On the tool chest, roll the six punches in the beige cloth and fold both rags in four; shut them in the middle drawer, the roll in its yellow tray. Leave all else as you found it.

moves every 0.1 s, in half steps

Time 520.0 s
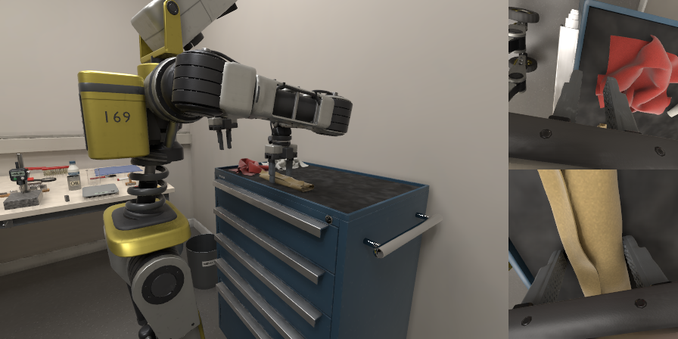C511 R523554461500600500583500556060e543498391 L469530504507600506582491556025e396483521

hold
R500500500500500500496
hold
R500500500500500500496
hold
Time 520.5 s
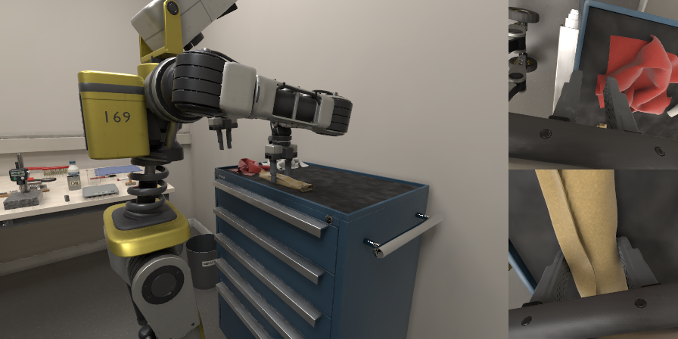C511 R523554461500600500583500556053e543498391 L469530504507600506582491556025e396483521

R499500499500500500496
hold
R500500500500500500496
hold
R500500500500500500496
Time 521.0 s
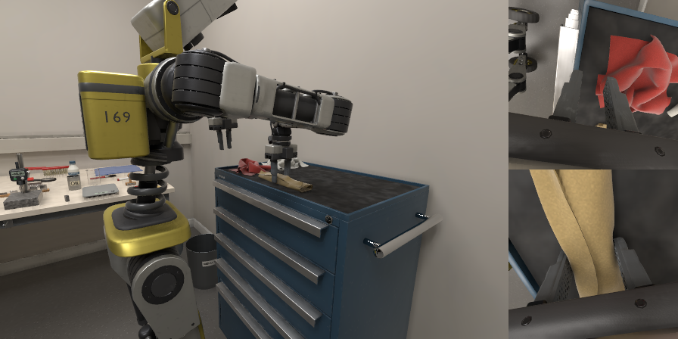C511 R523554461500600500583500556044e543498391 L469530504507600506582491556025e396483521

hold
hold
hold
R500502500500500500496
hold
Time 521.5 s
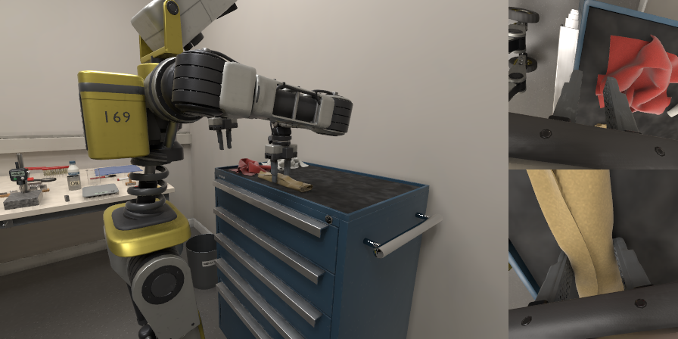C511 R523554461500600500583500556044e543498391 L469530504507600506582491556025e396483521

hold
hold
hold
R499500499
hold
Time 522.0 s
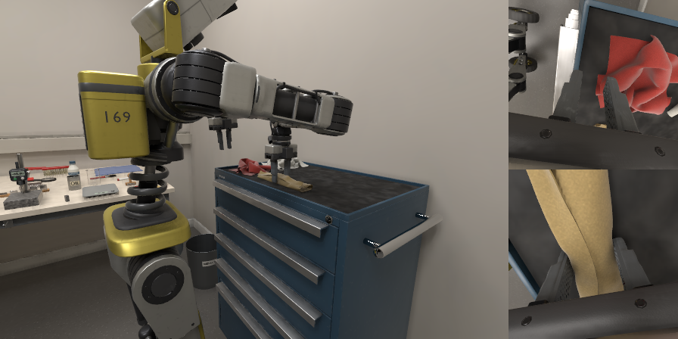C511 R523554461501600500583499555044e543498391 L469530504507600506582491556025e396483521

hold
hold
hold
hold
hold
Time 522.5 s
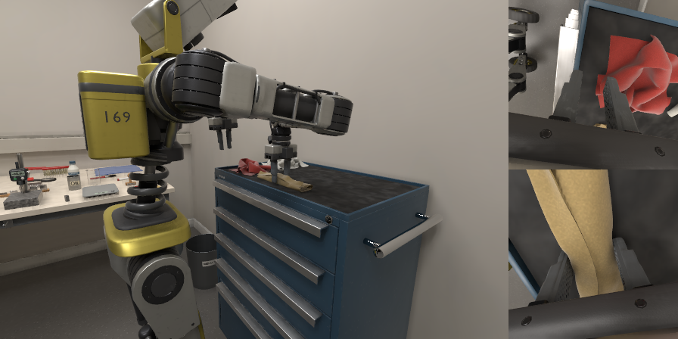C511 R523554461501600500583499556044e543498391 L469530504507600506582491556025e396483521

hold
hold
hold
hold
hold
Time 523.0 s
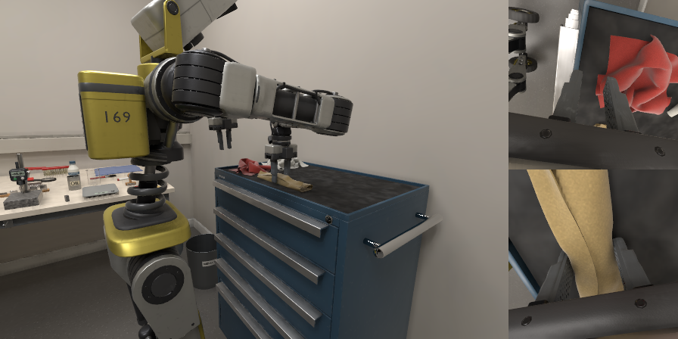C511 R523554461500600500583500555044e543498391 L469530504507600506582491556025e396483521

hold
hold
hold
hold
R500502500500500500506
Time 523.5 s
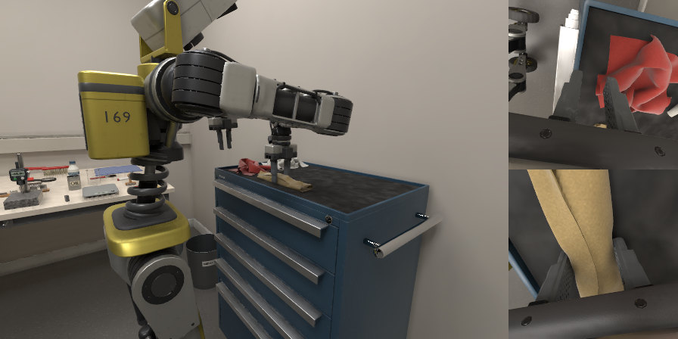C511 R523554461501600500583499556044e543498391 L469530504507600506582491556025e396483521

hold
hold
R503492500
R504484499
R506478500500500500500
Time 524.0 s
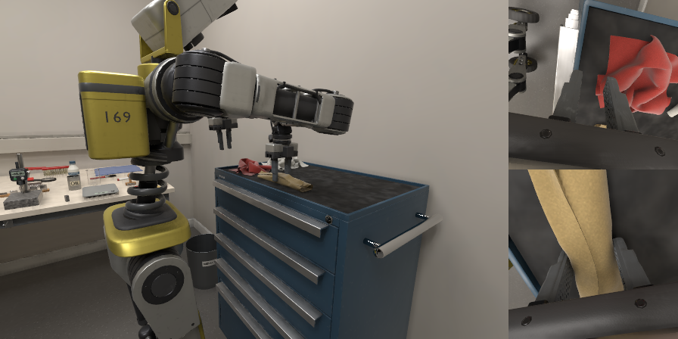C511 R524552461501600500583499556041e543497391 L469530504507600506582491556025e396483521

R503476500
R503486500500500500496
R503496500500500500500
R500500500500500500496
R500500500
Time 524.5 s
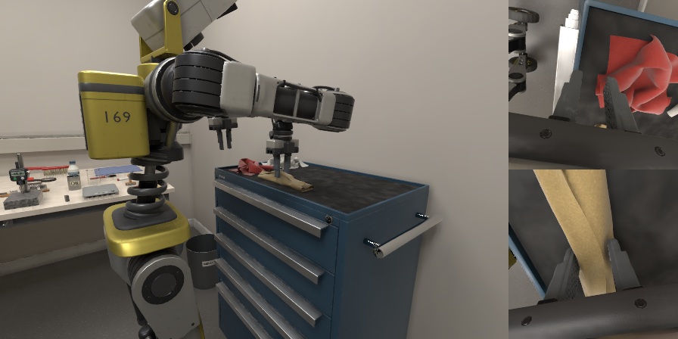C511 R524550461500600500583500556032e543496391 L469530504507600506582491556025e396483521

R500500500500500500496
hold
R500500500500500500496
hold
R500502500500500500496
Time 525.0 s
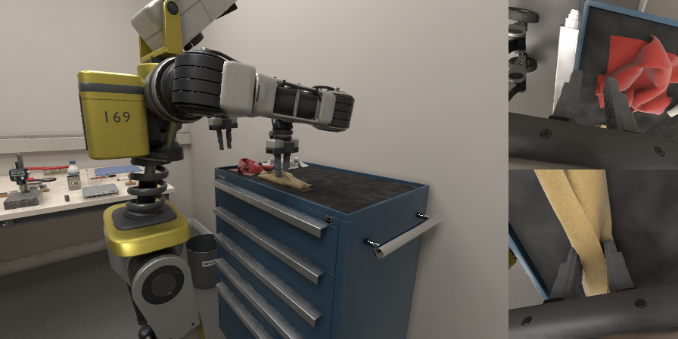C511 R524549461500600500583500556022e543496391 L469530504507600506582491556025e396483521

hold
R500502500500500500496
hold
R501502501500500500496
hold
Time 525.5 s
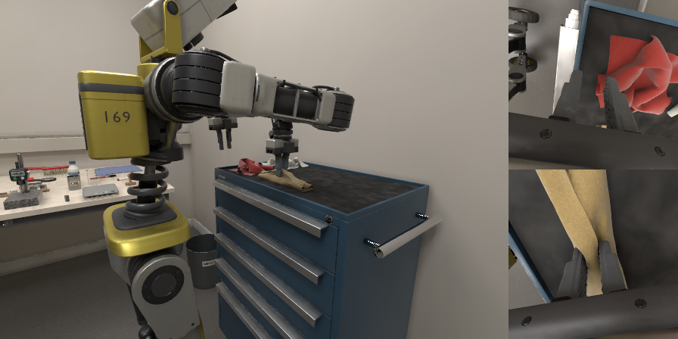C511 R524549461500600500583500556015e543496391 L469530504507600506582491556025e396483521

R501504501500500500496
hold
R499504499500500500497
hold
R500504500499500501497
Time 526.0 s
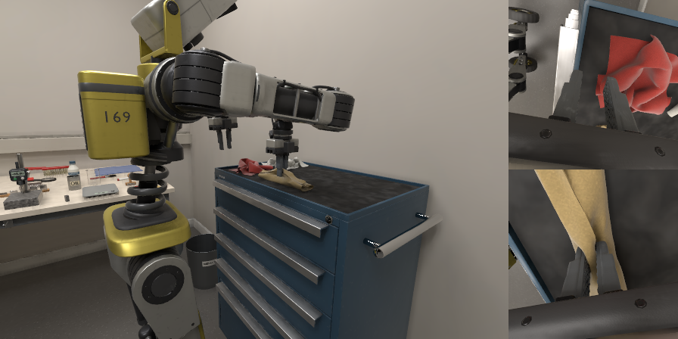C511 R524549461500600501583500556006e544495391 L469530504507600506582491556025e396483521

hold
hold
hold
R499504499500500500497
hold
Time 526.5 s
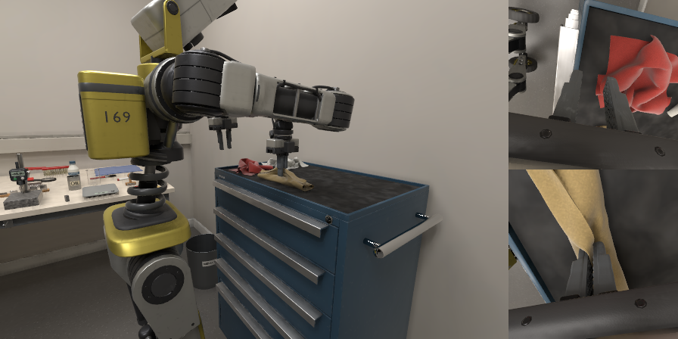C511 R524549461500600500583500556003e543495391 L469530504507600506582491556025e396483521

hold
hold
hold
R500504497500500500506
hold
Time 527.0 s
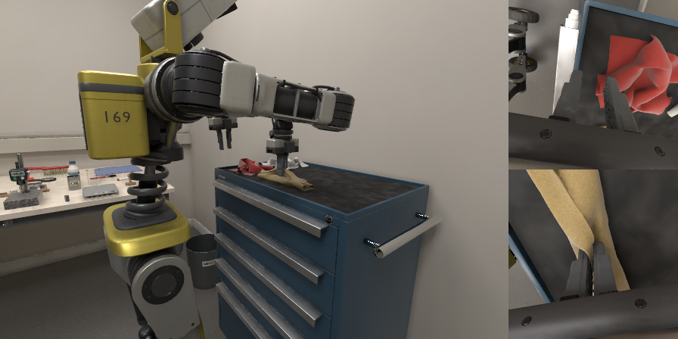C511 R524549461500600501583499555004e544495391 L469530504507600506582491556025e396483521

hold
hold
hold
hold
hold
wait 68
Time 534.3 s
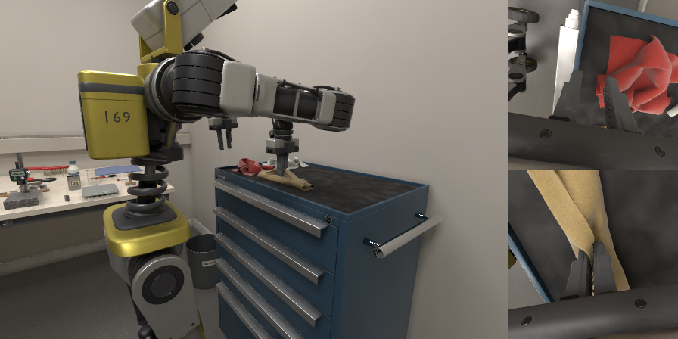C511 R524549461500600501583499555004e544495391 L469530504507600506582491556025e396483521

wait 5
R501500499499500501504
R503494497
R503490497
R504486496
R503484497
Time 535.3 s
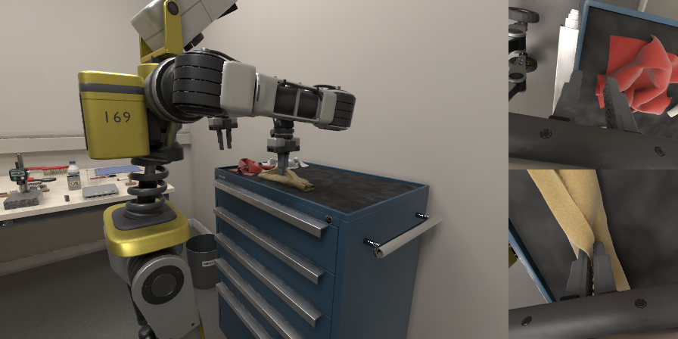C511 R525548460500600500583500555004e544495390 L469530504507600506582491556025e396483521

R504484499
hold
R500492500
R500494500
hold
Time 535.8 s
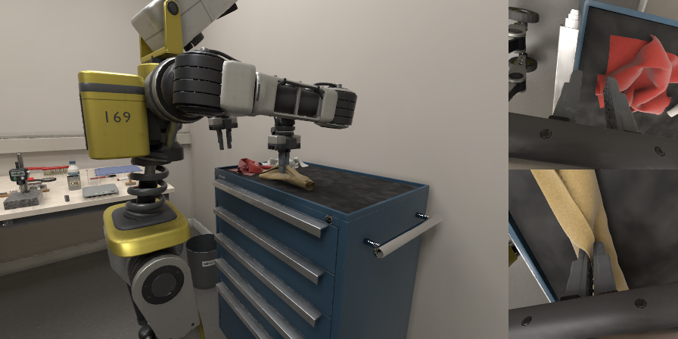C511 R526546460500600500583500556004e544494390 L469530504507600506582491556025e396483521

hold
hold
hold
hold
hold
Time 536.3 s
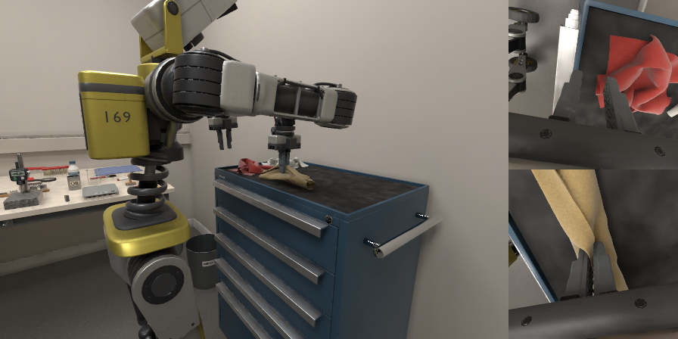C511 R526546460500600500583500555004e544494390 L469530504507600506582491556025e396483521

hold
hold
hold
hold
hold
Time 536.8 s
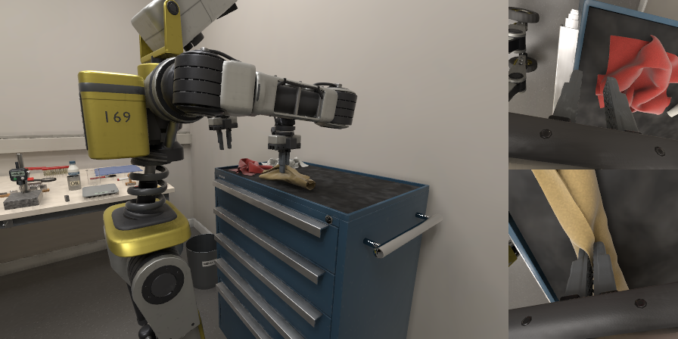C511 R526546460500600500583500555004e544494390 L469530504507600506582491556025e396483521

hold
hold
hold
hold
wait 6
R510496490500488500500
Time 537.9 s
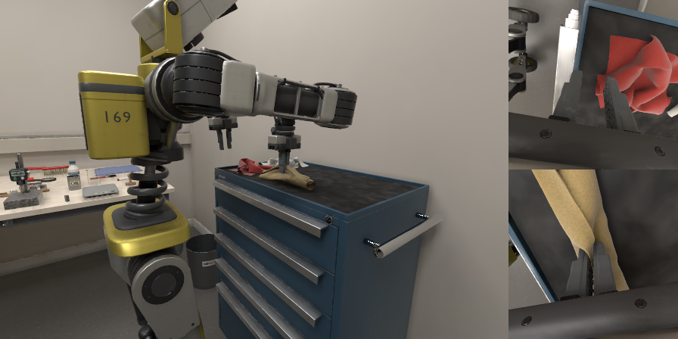C511 R526546460500600500583500555004e544494390 L469530504507600506582491556025e396483521

R519494480500478500500
R525494474500476500500
R526494475500476500500
R524494476500474500500
R525494474500474500500
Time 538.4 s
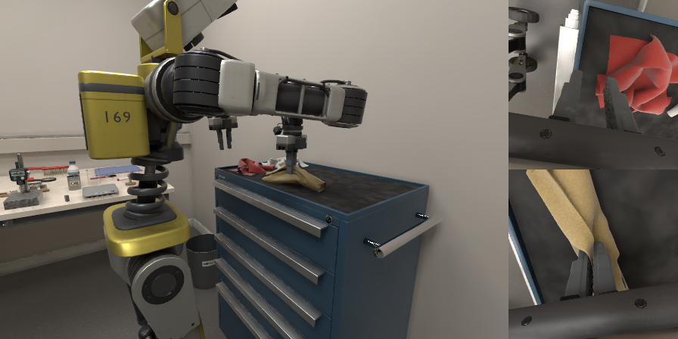C511 R532545454500600500569500572004e547493383 L469530504507600506582491556025e396483521

R525494474500476500500
R524494476500476500500
R524494476500474500500
R524494476500474500500
R525494474500476500500
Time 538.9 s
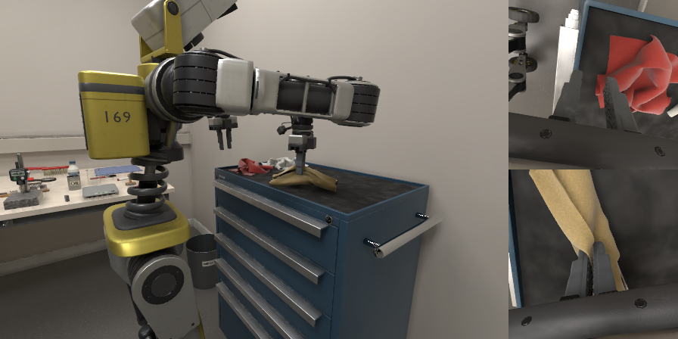C511 R539544447500600500550500587004e550492375 L469530504507600506582491556025e396483521

R526496475500476500500
R525496477500474500500
R524494476499474501500
R524494476499476501500
R525494474500476500500
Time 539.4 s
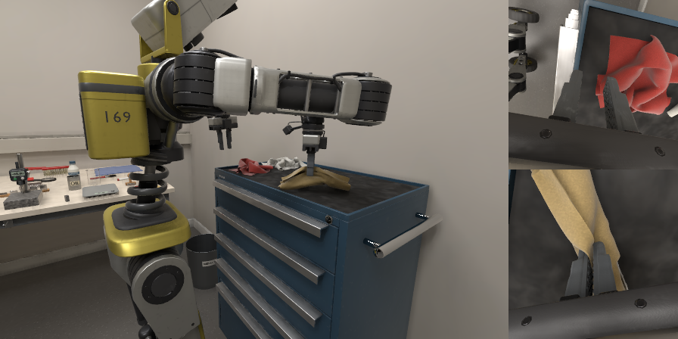C511 R546544440500600500528500596004e551492368 L469530504507600506582491556025e396483521

R524496476500476500500
R522496474500476500500
R522498474500476500500
R521498476500474500500
R521498476500476500500
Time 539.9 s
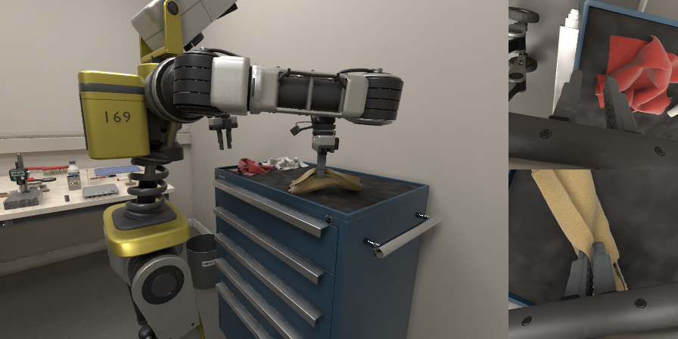C511 R552544433500600500505500600004e552491361 L469530504507600506582491556025e396483521

R522496474500476500500
R522496474500476500500
R522498474500476500500
R521498476500476500500
R522498474497476500500
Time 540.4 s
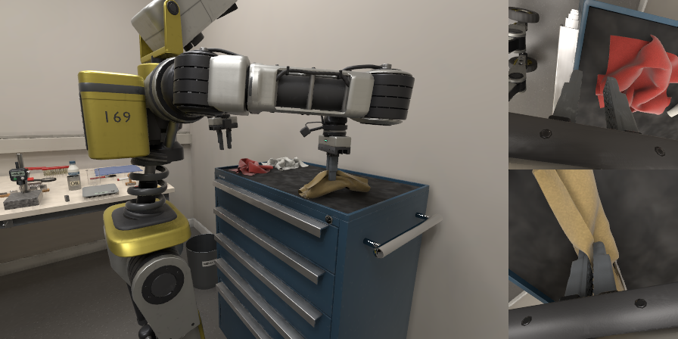C511 R558544426500600501483499598004e552491354 L469530504507600506582491556025e396483521

R522496474497476500500
R522496474500476500500
R521498476500476500500
R521498476500476500500
R522498474500476500500
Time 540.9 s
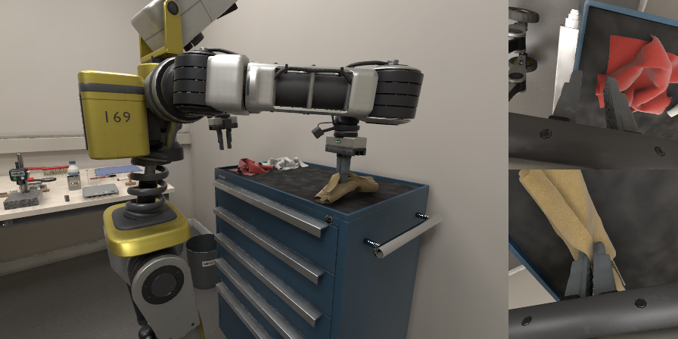C511 R564544420500600500461500592004e552491349 L469530504507600506582491556025e396483521

R522496474500476500500
R522496474500476500500
R521498476500476500500
R513506487
R504512496500496500500
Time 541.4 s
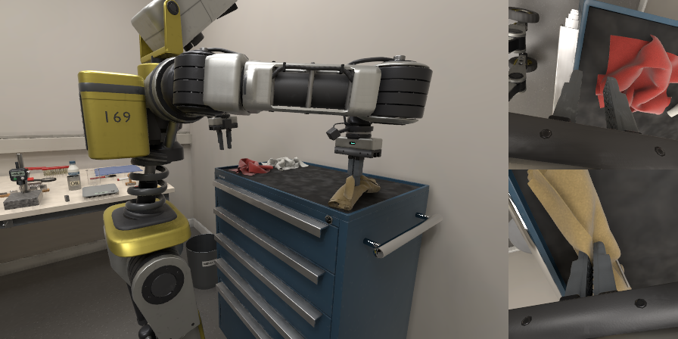C511 R569545413500600500443500582004e551491344 L469530504507600506582491556025e396483521

R500514500
R500512500
R500508500
hold
hold
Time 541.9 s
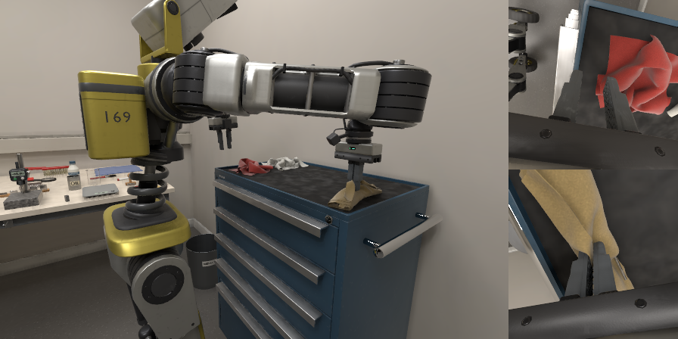C511 R570548414500600500443500582003e551492344 L469530504507600506582491556025e396483521

hold
hold
R501500496
R504500493
R506502491e500492494
R506502491 Le500498500
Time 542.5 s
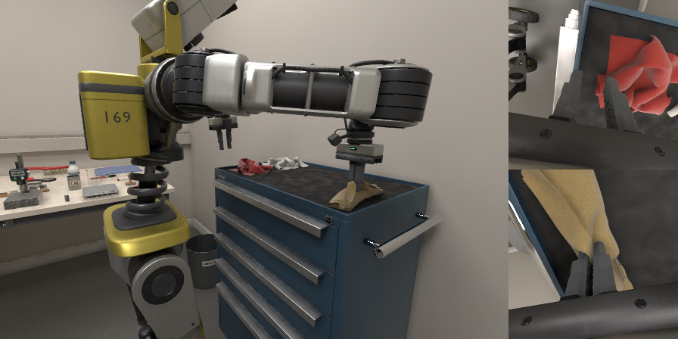C511 R570548413500600500443500582003e551492343 L469530504507600506582491556025e396483521

R504500493
hold
hold
R500500500
R500502500500500500527
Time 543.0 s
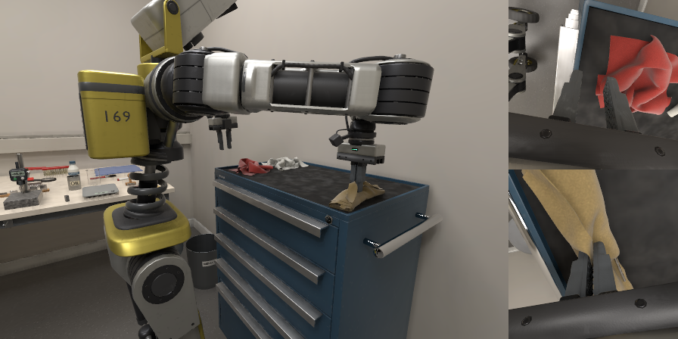C511 R571548412500600500443500582003e550491342 L469530504507600506582491556025e396483521

hold
R500502500
hold
R500498500
R503488497
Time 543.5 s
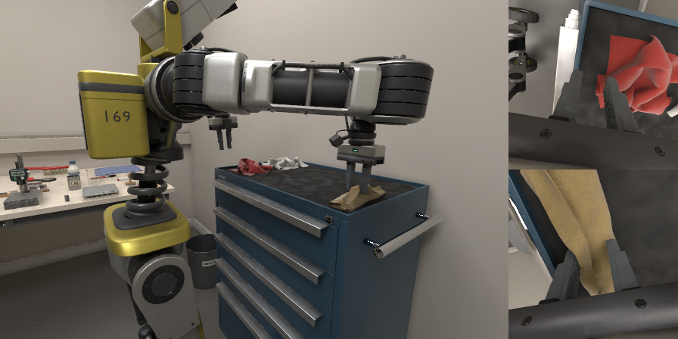C511 R571549412500600500443500582030e550491342 L469530504507600506582491556025e396483521

R504476499
R504466510
R506464520
R505476515
hold
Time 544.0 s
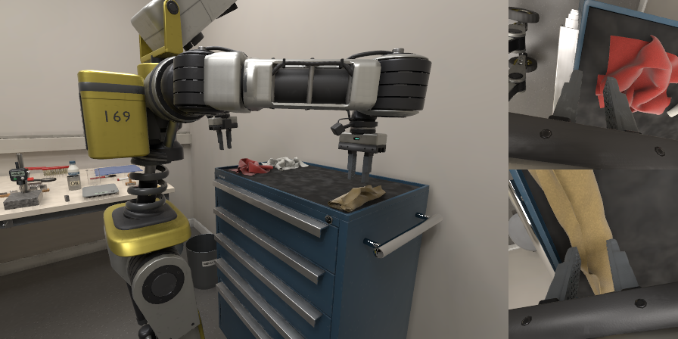C511 R572541414500600500443500582030e551488345 L469530505507600506582491556025e396483521

hold
R500500500
R499500501500500500538
hold
R500500500
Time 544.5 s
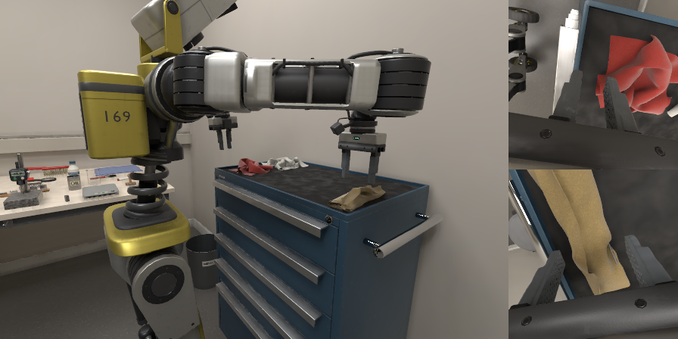C511 R572541414500600500443500582068e551488345 L469530504507600506582491556025e396483521

hold
R501504499500498500500
R503522494500496500500
R504542487500496500500
R504542490500496500500
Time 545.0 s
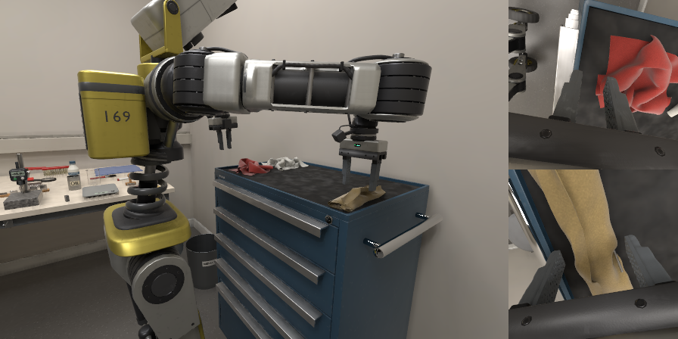C511 R572547413500600500441500581068e551490344 L469530504507600506582491556025e396483521

R501530496
R500524500
R499522501
R500522500
R500522500
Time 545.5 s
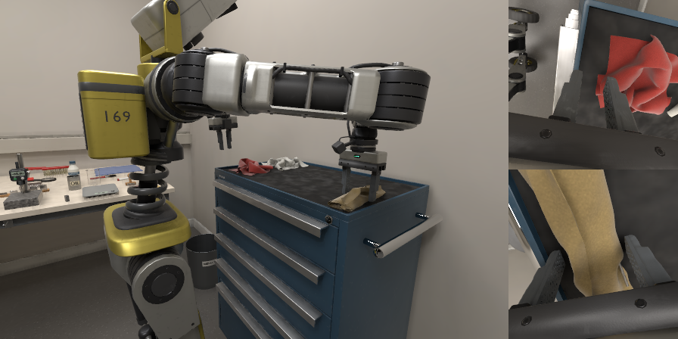C511 R573554412500600500441500580068e551493344 L469530504507600506582491556025e396483521

R500514500
hold
hold
R500500500500500500495
hold
R500500500500500500495
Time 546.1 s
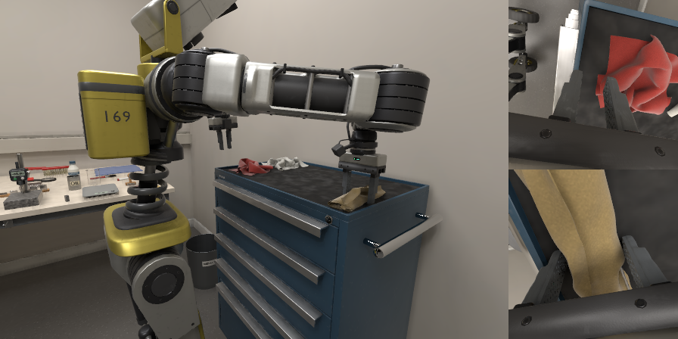C511 R573555412500600500441500580063e551494344 L469530504507600506582491556025e396483521

R500500500500500500495
R500500500500500500495
R500500500500500500495
R500500500500500500495
R500500500500500500495
